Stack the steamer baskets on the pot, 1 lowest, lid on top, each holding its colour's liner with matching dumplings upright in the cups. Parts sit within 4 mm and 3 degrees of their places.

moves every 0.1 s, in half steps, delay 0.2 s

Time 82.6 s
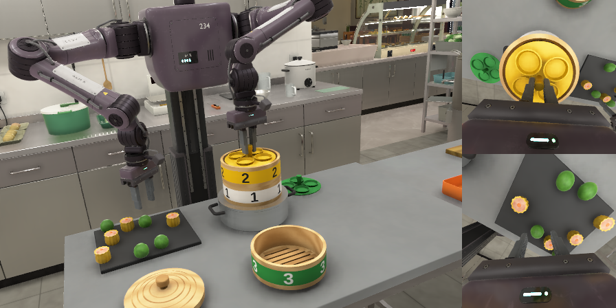C519 R425625505500600500454500411048e363513510 L505597520500600500415501447017e562493554

L499536504
L499520502
L501510504499500502523
L501504503
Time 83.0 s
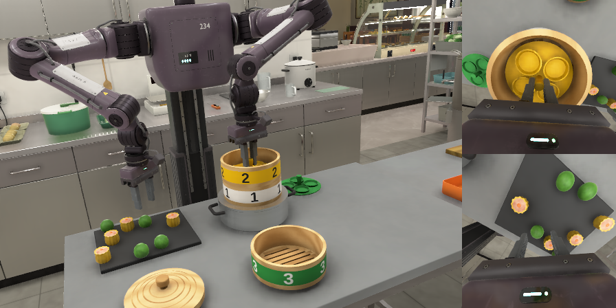C519 R425625505500600500454500411048e363513510 L505607520500600500415500447017e560499552

hold
hold
hold
hold
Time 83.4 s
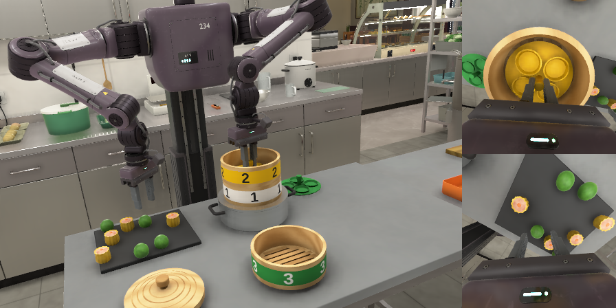C519 R425625505500600500454500411048e363513510 L505608520500600500415500447032e560500551

hold
hold
R517504505
R537510508
R560516511
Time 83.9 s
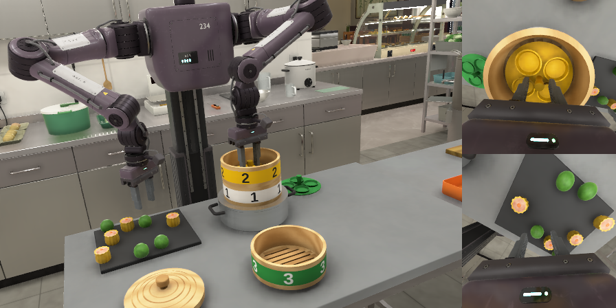C519 R425625505500600500454500411048e363513510 L505608520500600500415500447040e560500552

R572520510
R564520510
R547518511
R527514509
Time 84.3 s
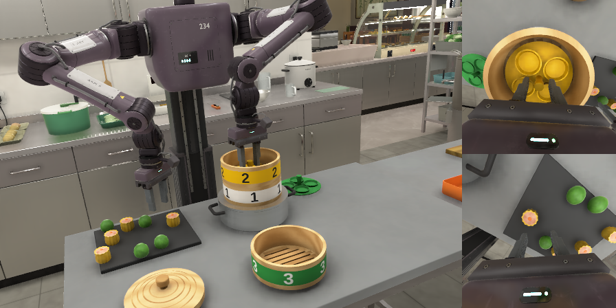C519 R438629507500600501454500411048e378518500 L505608520500600500415500447040e560500552

R511510506
hold
hold
hold
